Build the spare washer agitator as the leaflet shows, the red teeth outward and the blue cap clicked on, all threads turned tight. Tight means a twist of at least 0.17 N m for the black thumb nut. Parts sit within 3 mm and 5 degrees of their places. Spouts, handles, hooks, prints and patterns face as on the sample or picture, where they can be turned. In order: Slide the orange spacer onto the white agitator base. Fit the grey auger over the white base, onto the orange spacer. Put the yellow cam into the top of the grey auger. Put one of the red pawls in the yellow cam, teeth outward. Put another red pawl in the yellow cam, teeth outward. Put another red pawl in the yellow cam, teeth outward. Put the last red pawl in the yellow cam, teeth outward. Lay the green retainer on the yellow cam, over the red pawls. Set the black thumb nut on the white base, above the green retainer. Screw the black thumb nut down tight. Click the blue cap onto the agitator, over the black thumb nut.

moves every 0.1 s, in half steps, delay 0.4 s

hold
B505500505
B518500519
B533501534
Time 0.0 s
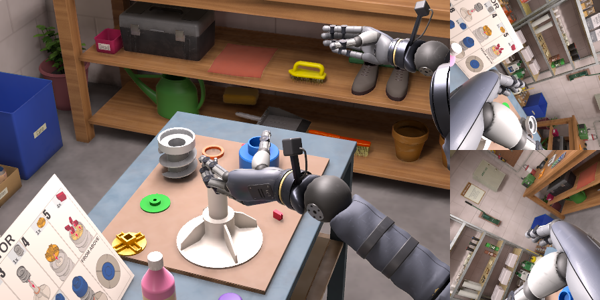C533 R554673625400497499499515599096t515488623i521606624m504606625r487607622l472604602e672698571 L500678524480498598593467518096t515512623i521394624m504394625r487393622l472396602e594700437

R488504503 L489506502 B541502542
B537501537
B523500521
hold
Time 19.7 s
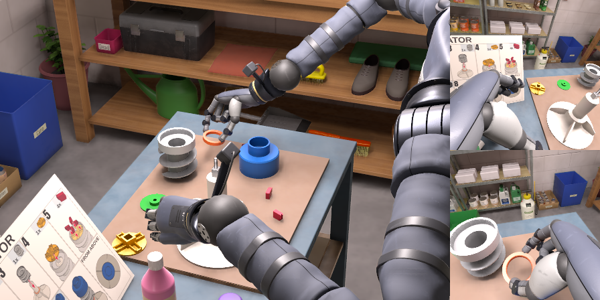C533 R489733632455577455429500570027t515517624i515574625m506545564r490542557l478542552e594655656 L482695499522571567595500469096t515512623i521394624m504394625r487393622l472396602e544666395

R504440417499462498500t502508499r500501500
R503446415501462497500
R500448414502462499500
R498454411502464499500
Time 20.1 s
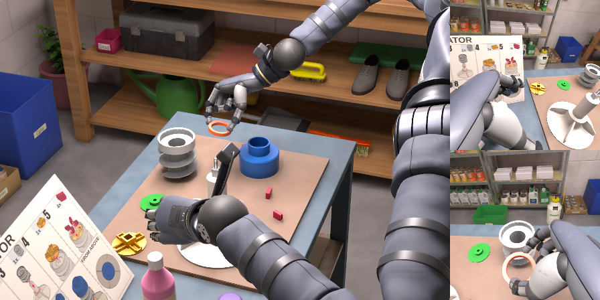C533 R492718616468577445413499550028t515517624i515574625m506545564r490542557l478542552e593642656 L482695499522571567595500469096t515512623i521394624m504394625r487393622l472396602e545666395

R496456410504464498500
R495460408504462498500
R492464407503462501500
R491472410503466501500
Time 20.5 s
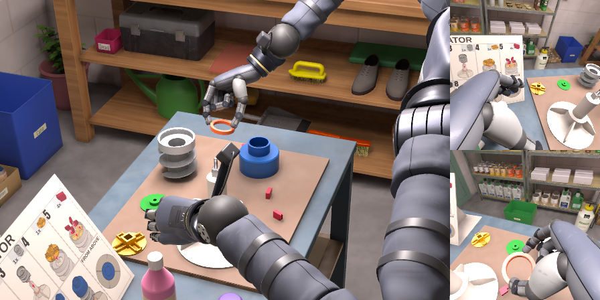C533 R493707597484577439403500524028t516517624i515574625m506545564r490542557l478542552e583626651 L482695499522571567595500470096t515512623i521394624m504394625r487393622l472396602e545666395

R491478414502468499500
R491484423502472499500e450478452
R491490432500476500500e460490462
R493498447498480501500
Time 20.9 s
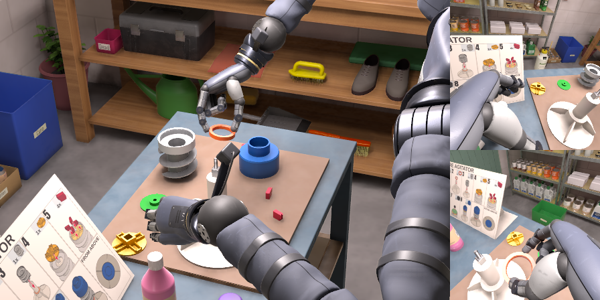C533 R492700580499579439400500501028t516517624i515574625m506545564r490542557l478542552e573616643 L482695499522571567595500470096t515512623i521394624m504394625r487393622l472396602e545666395

R493504461498486501500
R494508476497492499500
R497508486497496499500
R499506494
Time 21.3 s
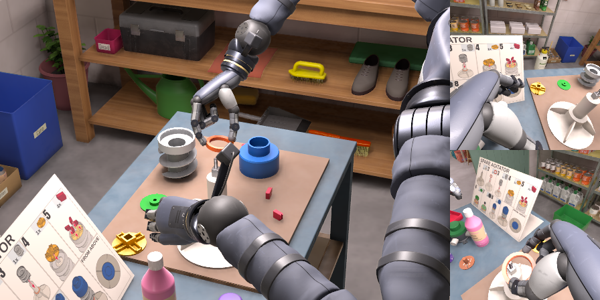C533 R491697564512580441402500481028t516517624i515574625m506545564r490542557l478542552e562610633 L482695499522571567595500470096t515512623i521394624m504394625r487393622l472396602e545667395

hold
hold
hold
R498500501501500497500
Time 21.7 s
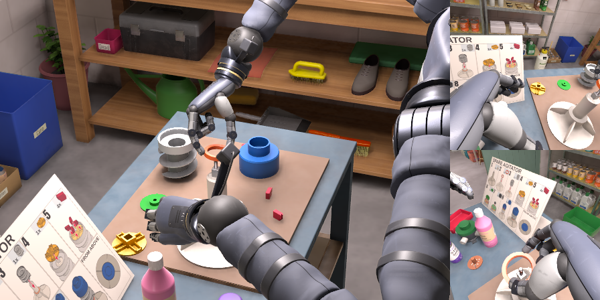C533 R490699559516579440403500475028t516517624i515574625m506545564r490542557l478542552e557612629 L482695499522571567595500469096t515512623i521394624m504394625r487393622l472396602e545667395

R496502500504500495500
R495506498507500492500
R494512497510500488500e479482464
R492520497508500489500e478498471
R494530501506500490500e480512483
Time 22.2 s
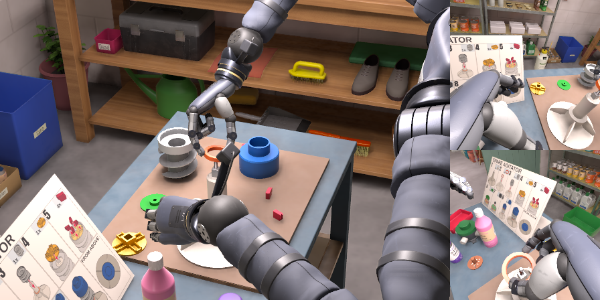C533 R490699559516579441403501475028t516517624i515574625m506545564r490542557l478542552e556611627 L482695499522571567595500469096t515512623i521394624m504394625r487393622l472396602e545667395

R498536501
R500536500
R500530500
R500518500
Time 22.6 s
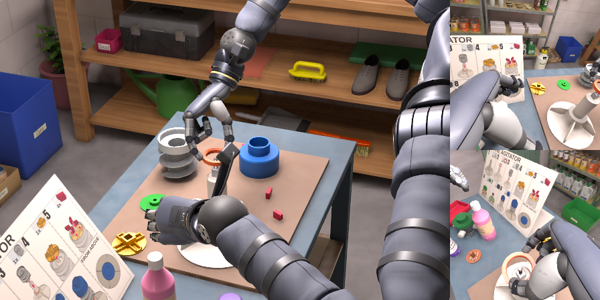C533 R489702559522581445404509475028t516517624i515574625m506545564r490542557l478542552e552609622 L482695499522571567595500470096t515512623i521394624m504394625r487393622l472396602e545667395

R500508500
hold
hold
R500502500
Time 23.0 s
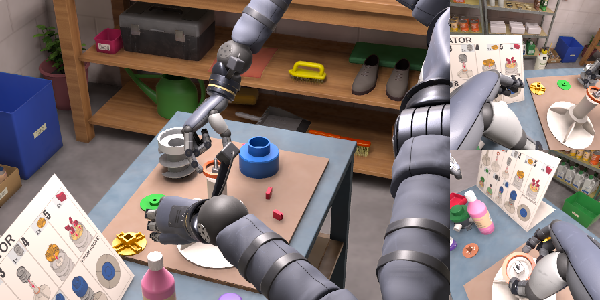C533 R488710559524581446404512475028t516517624i515574625m506545564r490542557l478542552e549615622 L482695499522571567595500470096t515512623i521394624m504394625r487393622l472396602e545667395

R500504500502500499500
R502508499
R502512499
R500518500
R501522502
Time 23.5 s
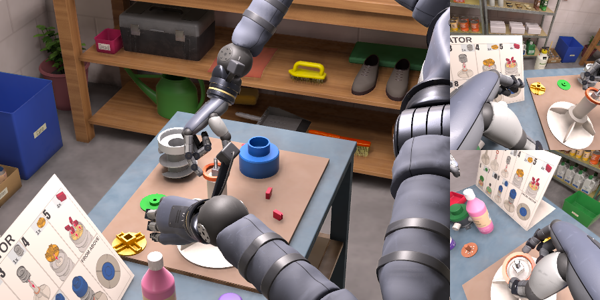C533 R488711559524581446404512475028t516517624i515574625m506545564r490542557l478542552e549615622 L482695499522571567595500469096t515512623i521394624m504394625r487393622l472396602e545667395

R500530500
R500538500
R500546500
R500552500
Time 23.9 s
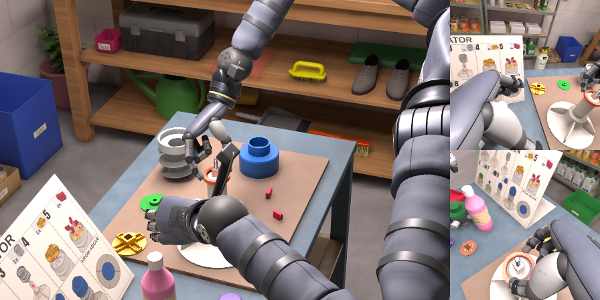C533 R488713559524581447404512476028t516517624i515574625m506545564r490542557l478542552e548617622 L482695499522571567595500470096t515512623i521394624m504394625r487393622l472396602e545667395

R500554500
R500552500
R501544497
R501538497
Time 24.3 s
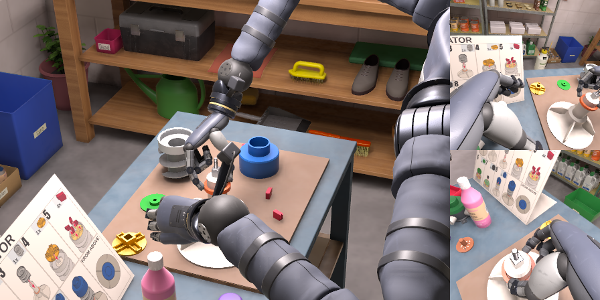C533 R489721559524581446404512475028t517516624i515573625m506545564r490542557l478542552e546626624 L482695499522571567595500469096t515512623i521394624m504394625r487393622l472396602e545667395

R501530497
R500522500
R500514500
R501510497
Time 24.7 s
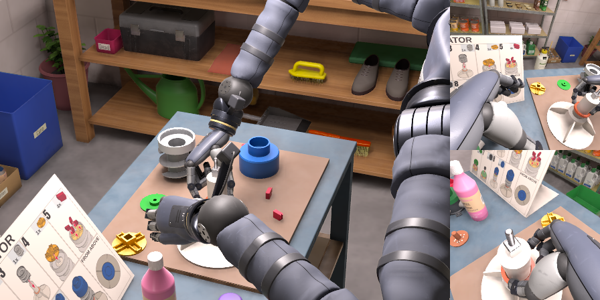C533 R488731559524581446404512475028t517516624i515573625m506545564r490542557l478542552e545634624 L482695499522571567595500470096t515512623i521394624m504394625r487393622l472396602e545667395

hold
hold
hold
R502500499
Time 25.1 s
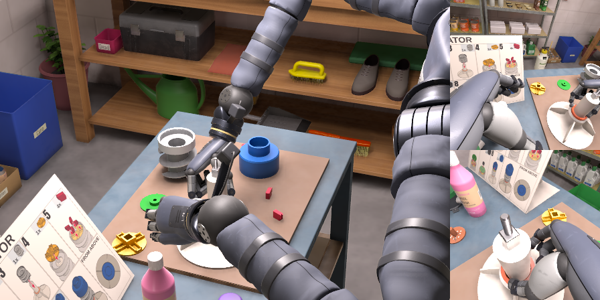C533 R488735559524581446404512475028t517516624i515573625m506545564r490542557l478542552e544637624 L482695499522571567595500470096t515512623i521394624m504394625r487393622l472396602e545667395

R500498500
R500492500
R500486500
R500482500
R499480498i500494499
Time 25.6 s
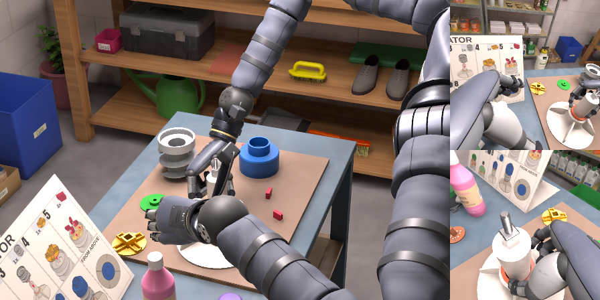C533 R488735559524581447404512476028t517516624i515573625m506545564r490542557l478542552e545637624 L482695499522571567595500470096t515512623i521394624m504394625r487393622l472396602e545667395

R499480498
R499480498t501509500i500496500
R499480498
R497480499t501508499
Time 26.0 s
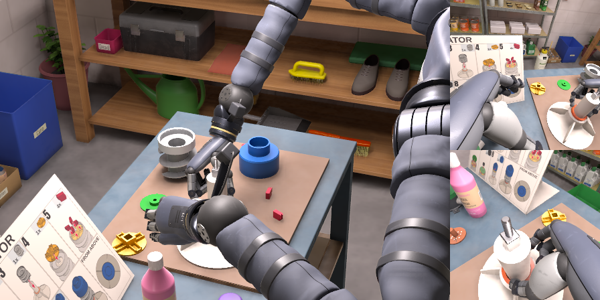C533 R489733559524581447404512476028t515516624i515573625m506545564r490542557l478542552e545635624 L482695499522571567595500470096t515512623i521394624m504394625r487393622l472396602e545667395

R497480499i501495499
R499478498
R499478498t503508499i501496499
R499480498
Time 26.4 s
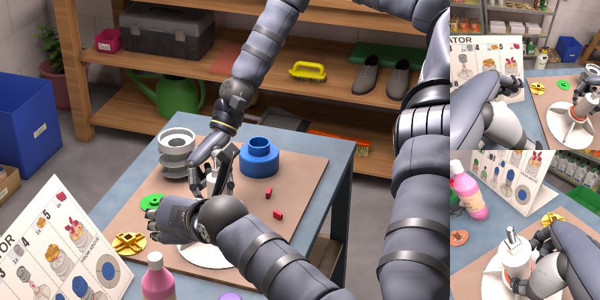C533 R489729559524581447404512476024t514518625i515569625m506545564r490542557l478542552e545631624 L482695499522571567595500469096t515512623i521394624m504394625r487393622l472396602e545667395

R499480498
R499480498
R497478499
R497480499
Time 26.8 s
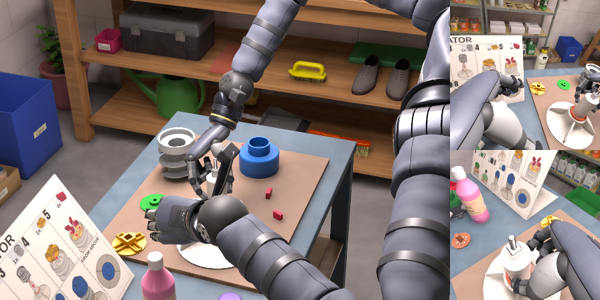C533 R489725559524581447404512476023t513518624i515569625m506545564r490542557l478542552e546628624 L482695499522571567595500469096t515512623i521394624m504394625r487393622l472396602e545667395

R499480498
R499480498t504508499
R499478498
R499478498
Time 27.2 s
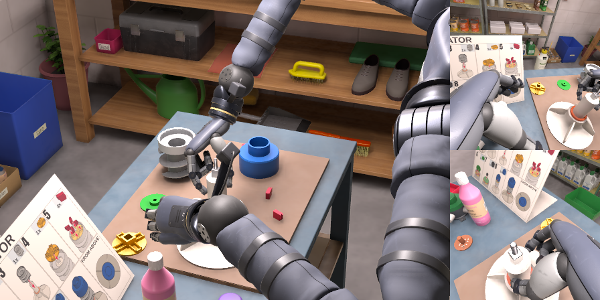C533 R489721559524581447404512475024t513518624i516569625m506545564r490542557l478542552e546625624 L482695499522571567595500469096t515512623i521394624m504394625r487393622l472396602e545667395

R499478498
R499480498i500496499
R497480499
R499480498t502509499i500495499
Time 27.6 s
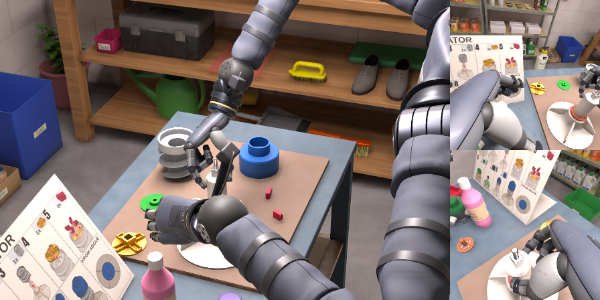C533 R489718559524581447404512476024t514518624i516569625m506545564r490542557l478542552e547621623 L482695499522571567595500469096t515512623i521394624m504394625r487393622l472396602e545667395

R500484500t499504500i500498500m500500501
R500484500m500500502r500500501l501499501
R499488503t499503500i500499501r500499502l501499502
Rt500505499i501497500
